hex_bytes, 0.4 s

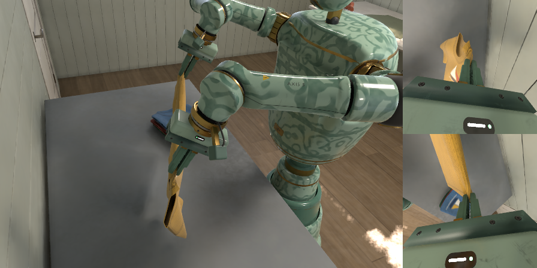R -33 449 911, -42 91 -1, -91 -42 -2, 5. L -31 451 478, -42 91 -1, -91 -42 -2, 3. Base. Camera 1641, 3 60 80, 100 -5 0

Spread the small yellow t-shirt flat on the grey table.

94F7757C6800800800F0C9547817CA800800800FFF8236A1801
